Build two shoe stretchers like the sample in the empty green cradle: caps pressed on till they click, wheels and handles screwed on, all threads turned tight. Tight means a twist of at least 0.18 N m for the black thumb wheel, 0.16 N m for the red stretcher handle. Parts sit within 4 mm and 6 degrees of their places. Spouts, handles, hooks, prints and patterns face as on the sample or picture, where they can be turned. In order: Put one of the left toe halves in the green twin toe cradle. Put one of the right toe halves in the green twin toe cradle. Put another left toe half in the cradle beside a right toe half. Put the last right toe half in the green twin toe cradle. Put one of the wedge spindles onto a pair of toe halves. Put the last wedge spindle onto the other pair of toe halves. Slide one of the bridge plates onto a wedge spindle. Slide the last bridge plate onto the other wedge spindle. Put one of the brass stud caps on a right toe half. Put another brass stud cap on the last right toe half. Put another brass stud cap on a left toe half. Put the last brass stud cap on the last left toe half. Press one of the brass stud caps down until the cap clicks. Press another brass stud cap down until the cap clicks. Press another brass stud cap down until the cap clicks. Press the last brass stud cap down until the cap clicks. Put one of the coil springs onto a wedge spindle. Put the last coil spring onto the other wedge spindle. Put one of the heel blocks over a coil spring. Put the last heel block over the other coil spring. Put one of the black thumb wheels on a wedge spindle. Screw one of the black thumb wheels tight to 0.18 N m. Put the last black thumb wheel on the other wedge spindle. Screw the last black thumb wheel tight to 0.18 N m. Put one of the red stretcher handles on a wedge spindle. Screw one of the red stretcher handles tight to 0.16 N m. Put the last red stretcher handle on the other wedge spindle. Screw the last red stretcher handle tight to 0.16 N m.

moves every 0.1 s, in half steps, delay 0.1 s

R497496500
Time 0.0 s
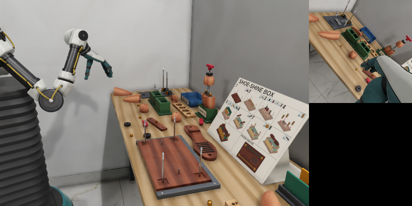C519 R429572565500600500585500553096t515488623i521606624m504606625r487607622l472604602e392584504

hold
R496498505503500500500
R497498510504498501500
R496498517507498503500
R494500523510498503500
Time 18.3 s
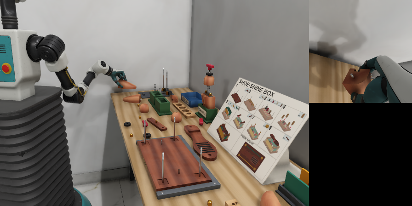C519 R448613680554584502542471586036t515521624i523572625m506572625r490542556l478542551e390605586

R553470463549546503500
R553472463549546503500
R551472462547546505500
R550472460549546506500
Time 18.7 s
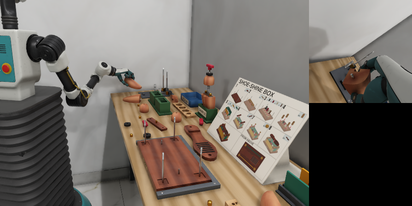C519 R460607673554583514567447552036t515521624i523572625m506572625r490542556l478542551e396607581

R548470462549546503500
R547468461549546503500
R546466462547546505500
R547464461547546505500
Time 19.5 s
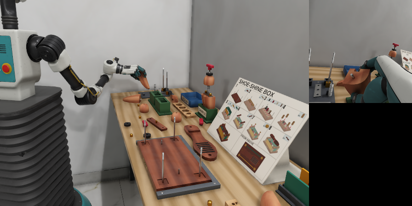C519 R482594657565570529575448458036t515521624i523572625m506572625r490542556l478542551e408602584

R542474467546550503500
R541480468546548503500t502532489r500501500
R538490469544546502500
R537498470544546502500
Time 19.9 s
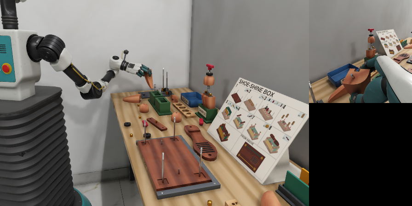C519 R492589650573562527554471421036t515521624i523572625m506572625r490543556l478542551e414595590

R533504475539540503500
R525504479533532503500
R514504486522522502500
R507500491514514501500
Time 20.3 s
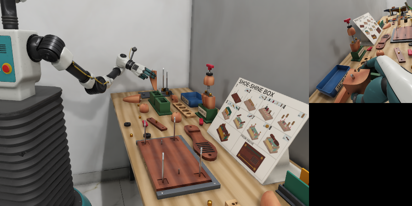C519 R499591645579557522530496405036t514521624i523572625m506572625r490543556l478542551e418590593

R502498494
R500494497502502501500
hold
hold
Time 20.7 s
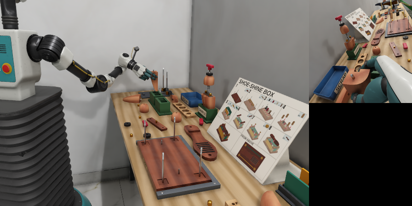C519 R500591645579557521525500403036t514521624i523572625m506572625r490543556l478542551e419589593

hold
hold
R500506503501500498500
R502516504
R504532501501500498500
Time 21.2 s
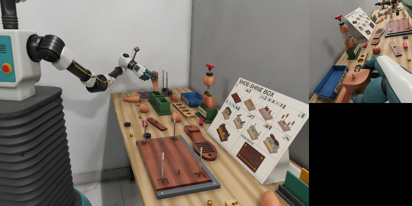C519 R500593645580557521526500403036t514521624i523572625m506572625r490543556l478542551e419589594

R504542495
R502544494
R501536496
R501530496
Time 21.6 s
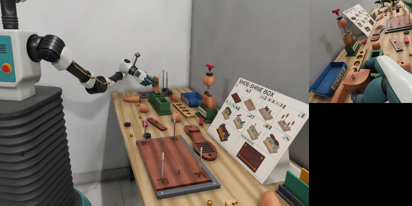C519 R501603645580556522526501403036t514521624i523572625m506572625r490543556l478542551e418591592

R499528494
R498522496
R498518499
R498508499
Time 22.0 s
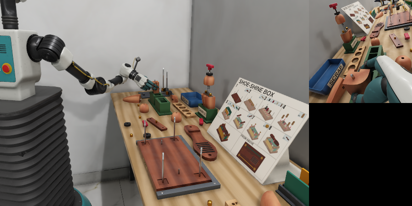C519 R502609645580556521526501403036t514521624i523572625m506572625r490543556l478542551e418592591

hold
hold
Rt501517496i500491498m500491497
Rt499500500i500499500m500499500
Rt500498500i500502500m500502500
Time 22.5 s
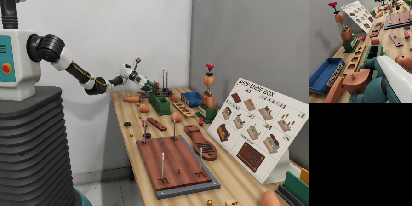C519 R502609644580556521526501403037t514520624i524572625m506573625r490543556l478542551e418592591

Rt500496500i499504500m500504500
Rt500490500i500510500m500510500r500499502l500499501
Rt501491500i500511500m500510500r500498504l501497503
Rt501495500i500505500m500505500r500499503l500499504
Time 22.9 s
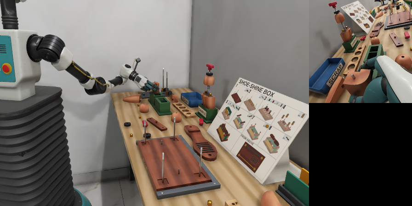C519 R502609645580556522526501403056t514511624i523582626m506582625r490542558l478541552e418592591

Rr500499506l500499503
R495492496t500501500i500498500l501499505
R491482495r500499505
R482468493m501499500r500500502l501500504
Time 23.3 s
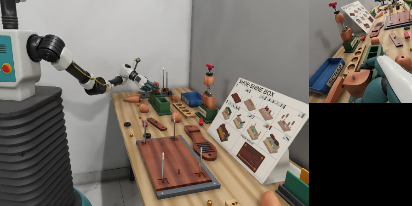C519 R501608644580556522526501403057t515511624i523582625m506583625r490540564l479539558e417593591

R472452490r500500502
R464438494498492499500
R455430502495480496500
R448434507491464495500
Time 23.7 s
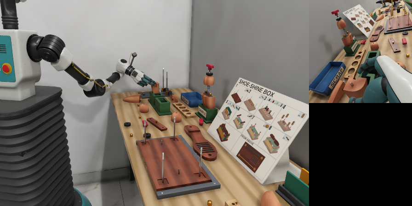C519 R494597644579556526532499405056t515511624i523582625m507582625r490540566l479539560e415596588

R445442515485448493500
R452452518483442492500
R458460517485448493500
R469470513490460497500
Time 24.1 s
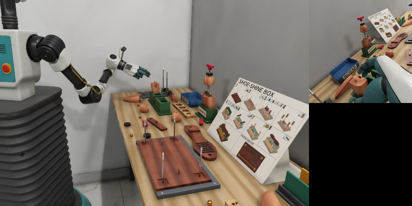C519 R484587648568557546562489422056t515511624i523582625m507582625r490540566l479539560e412602581

R480480509494472498500
R489488504497486498500
hold
R496496499
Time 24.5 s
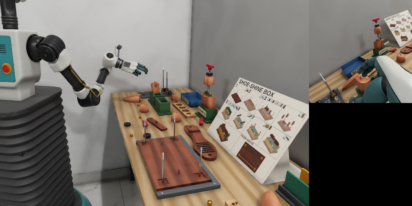C519 R480584650561558555574484435056t515511624i523582625m507582625r490540566l479539560e411605577

hold
hold
R498496499500498500500 B499498499
B497493496
B493485491
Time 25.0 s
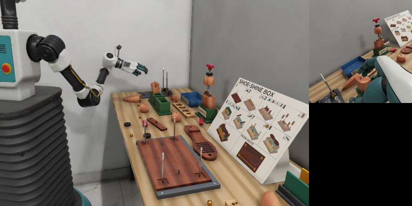C519 R481584649560558555574484435056t515511624i523582625m507582625r490540566l479539560e412605576

B489476486
B486469483
B483465480
B481462478
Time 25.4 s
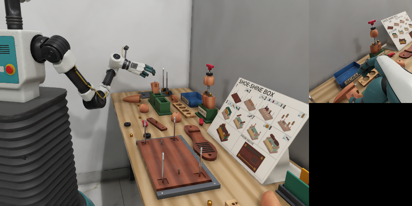C519 R496584636563558552571484432056t515511624i523582625m507582625r490540566l479539560e421605567

B481461477
B481460477
B482462478
B484465480
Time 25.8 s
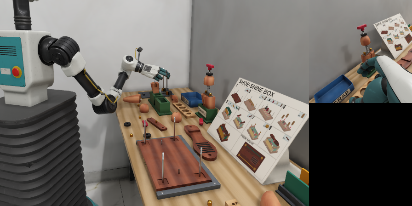C519 R517584613566558548567484427056t515511624i523582625m507582625r490540566l479539560e438605550

B486471483
B489477487
B493485491
B497493495
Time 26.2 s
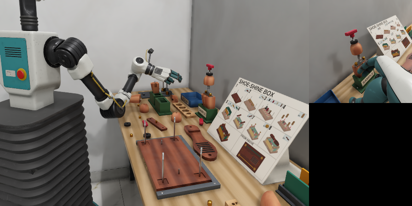C519 R531584595568558545563484424056t515511624i523582625m507582625r490540566l479539560e450605535

hold
hold
hold
hold
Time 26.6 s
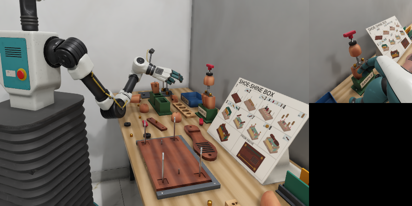C519 R531584595569558544563484424056t515511624i523582625m507582625r490540566l479539560e451605535

hold
hold
hold
hold
R490496502498494499500
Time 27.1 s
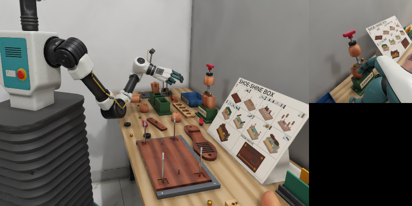C519 R532584595568558544563484424056t515511624i523582625m507582625r490540566l479539560e451605534

R481496508496486499500
R463498517490474500500
R451498530486462499500
R443502546482450501500
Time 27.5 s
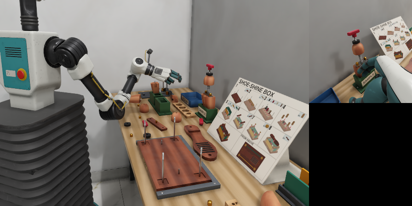C519 R527585598562560550573480434056t515511624i523582625m507582625r490540566l479539560e447608532

R440504559479440504500
R438504568476436504500
R433504572473436502500
R420502562471438498500
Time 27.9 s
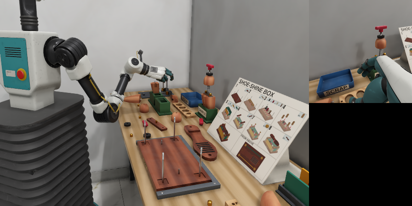C519 R513587612536571561593474475056t515511624i523582625m507582625r490540566l479539560e440609534

R408502547469440493500
R403504541468440492500
R408508539466440491500
R416516538466440491500
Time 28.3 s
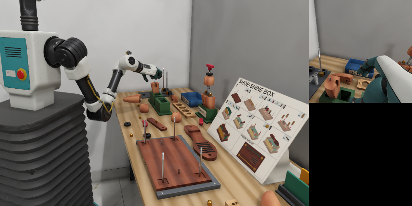C519 R493589622514584553592470523056t515511624i523582625m507582625r490540566l479539560e429609541

R425526540468438492500
R439536544470438496500
R454546551470438499500
R471556556470440502500
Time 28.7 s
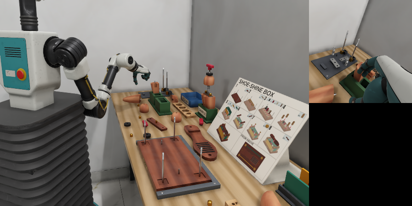C519 R478596631497594534570477568056t515511624i523582625m507582625r490540566l479539560e428606546

R482562557472440503500
R493560553476446504500
R499550546482456503500
R502536532488470503500
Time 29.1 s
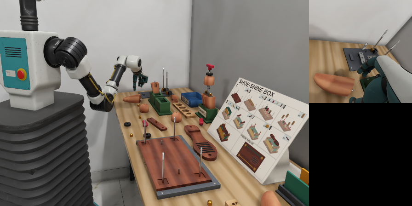C519 R474610642485598511536495593056t515511624i523582625m507582625r490540566l479539560e437599554

R502520520493482502500
R501508508
hold
hold
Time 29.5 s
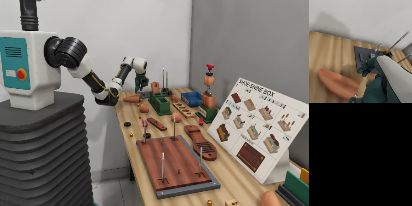C519 R474614646483598505524499597056t515511624i523582625m507582625r490540566l479539560e440596556

hold
R497504498498500499500
R497512498
R497524498
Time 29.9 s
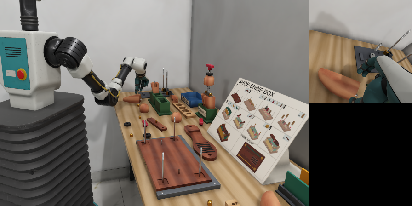C519 R474616645483599504524500597056t515511624i523582625m507582625r490540566l479539560e439597556

R497532498
R497534498
R497532498
R497530498500502500500
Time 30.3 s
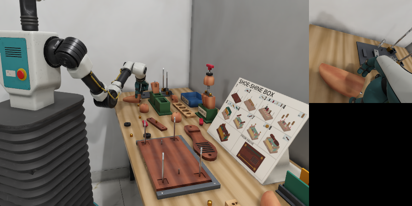C519 R474623645483599504524500597056t515511624i523582625m507582625r490540566l479539560e438598554

R496530499
R498524499
R498516499
R498506499
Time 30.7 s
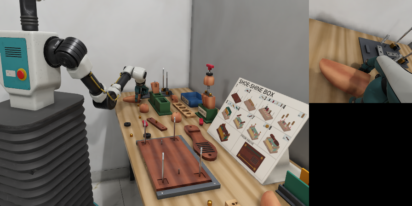C519 R474629645483598504525500597056t515511624i523582625m507582625r490540566l479539560e438599553

hold
hold
Rt500512500i500488500m500488500
hold
Rt500511500i500488500m500487500
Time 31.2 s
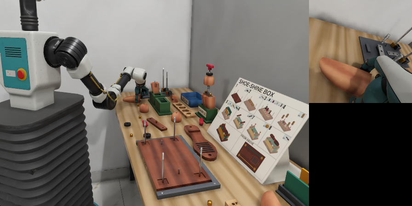C519 R474630645483599504525500597044t515517624i523576626m507576626r490540566l479539560e438600552

Rt500501500i500497500m500497500
Rt501511498i500495499m499495498r500500499l500500499
Rt502524494i499490497m499490496r500500497l500500497
Rt503534489i498485495m499485494
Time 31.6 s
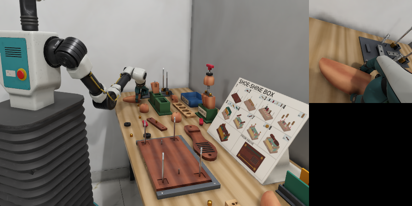C519 R474630645483599504525500597036t515520625i524571626m506571626r490540566l479539559e438600552

Rt503532490r500500497l501500497
R498492499t503533489i498482495m499483493r500500497l501501498
R498484499l501501498
R498470499i499483496r500500497l500500498
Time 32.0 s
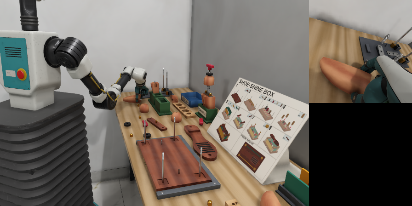C519 R474629645483598504525500597032t516522624i522567624m506571625r490540561l479540555e438600553

R498456499i500488497m500482493l500500498
R497454500t502531490m500483494r500501497l500500498
R497462500t502530490i499489497r500501497l500501498
R497476500t501528491i499490497m499484494l500501498
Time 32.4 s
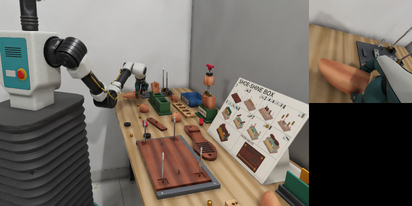C519 R474622645483599504525500597032t516522624i523567625m507571625r490541558l479540553e438598554

R498486499t501527492i499491498m499485495r500501498
Rt501526492l500501499
Rr500501499
Rt501525493i499492498m499486495r499502499
R498494496500498497500
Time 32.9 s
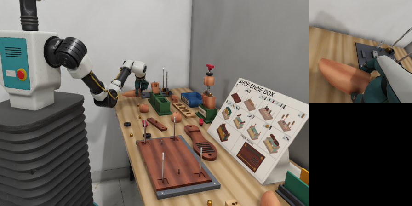C519 R474620645483599504525500597032t515521624i523567625m506571625r490542556l478542551e439598555

R499486489499496492500
R500474474502492481500
R503458458504490470500
R505446445504484457500
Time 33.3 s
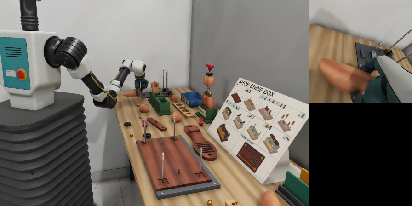C519 R475616642493600505521497598033t515521624i523567625m506571625r489543556l478542551e436600552

R511436435505478445500t500526492
R519434431507474439500
R530436434507472439500
R542438438509472441500
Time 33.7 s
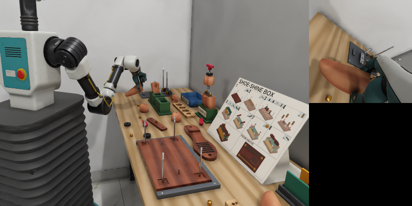C519 R480603628531594512502487599032t515522624i523567625m506571625r489543556l478542551e432607544

R553440443509472441500t501527492i500491498m500485495
R558442444508476442500
R559442439506484441500
R558452437506494438500
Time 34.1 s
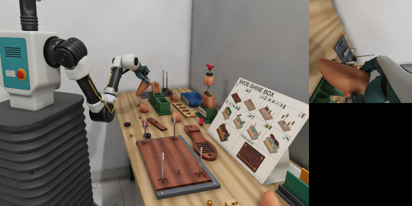C519 R493590616565571526477486596032t515522624i523567625m507571625r489543556l478542551e442611529

R559466432504498434500
R557486435502500440500
R552502442500500449500t501525493i499491498m499488496
R541510456500500459500
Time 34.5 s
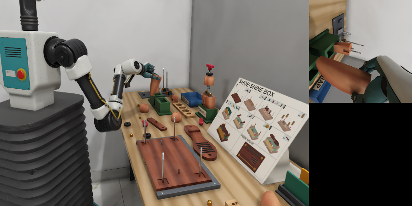C519 R507584603589536529471495595031t514522624i523567625m507570625r489543556l478542551e452610503

R525510472498500473500
R510504488500500487500
R502498497499500494500t502524493i499492498
hold
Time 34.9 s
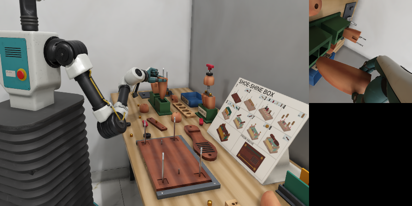C519 R513585598593520530470501595031t514522624i523567625m507570625r489543556l478542551e456608493

R497498500t503524493
hold
R497496495500502500500t503525493
R494494488498506499500
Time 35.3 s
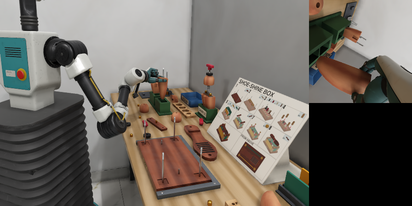C519 R513585598594520529470501595031t514522624i523568625m507570625r489543556l478542551e456608493

R493494474494510495500
R490494458491518493500
R484504446485526490500
R479526437478534493500
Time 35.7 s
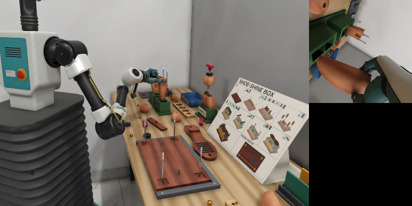C519 R512585592596518521477506597031t514522624i523568625m507570625r489543556l478542551e453609492

R476538440477536494500
R478540451478534495500
R483534463481528495500
R488522477487518497500
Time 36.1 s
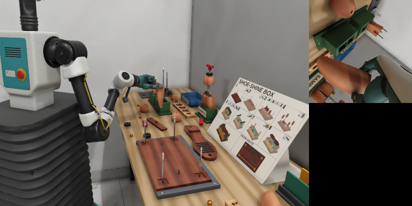C519 R507593578599514492505524597031t514522624i523568625m507570625r489543556l478542551e432616497

R492512488494510498500
hold
hold
hold
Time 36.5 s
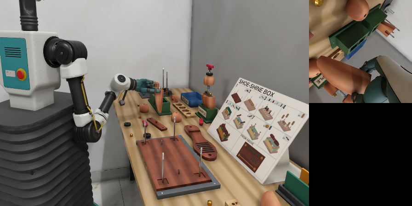C519 R506596575598512485511528595031t514522624i523568625m507570625r489543556l478542551e428617498

hold
hold
R499498502
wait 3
B498498503
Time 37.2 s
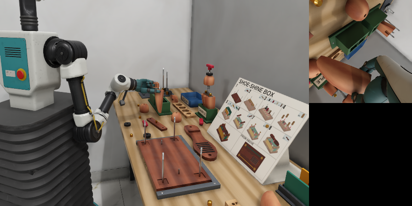C519 R507596575598512485511527596031t514522624i523568625m507570625r489543556l478542551e428617498

B494491511
B489483521
B484475530
B480469537
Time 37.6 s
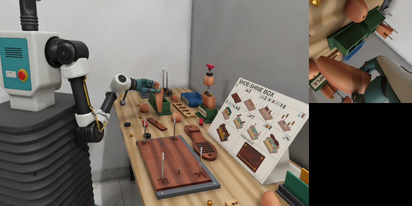C519 R507596577599512491506528596031t514522624i523568625m507570625r489543556l478542551e434617494

B478467540
B480469538
B483474532
B487481524
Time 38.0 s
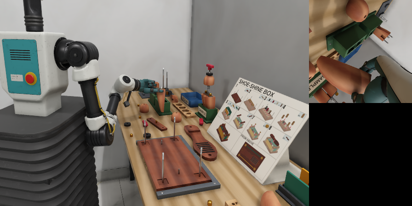C519 R510596578599512502495527596031t514522624i523568625m507570625r489543556l478542551e445617489

B493490514
hold
Rt504525493i499491498
hold
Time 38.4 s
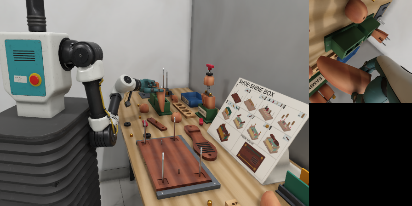C519 R509596579599512504492527596031t515522624i523568625m507570625r489543556l478542551e447617489

hold
hold
hold
hold
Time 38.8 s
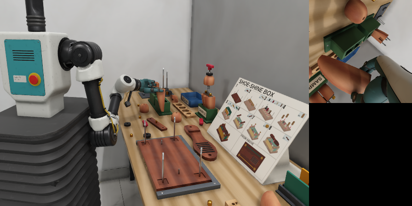C519 R509596579599512504492527596032t516522624i523568625m506569625r489543556l478542551e448617488

hold
R498490503503498500500
R501482508506494499500
R502472517510490500500
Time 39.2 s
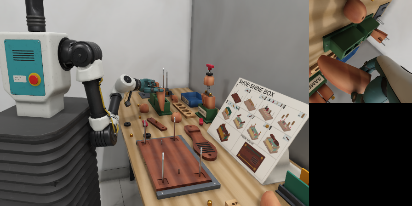C519 R509595580599512507490526596032t516522624i523568625m506569625r489543556l478542551e449617488

R503462525516484500500t501525493
R507454539525478497500
R510454549531476497500
R508470550531478497500
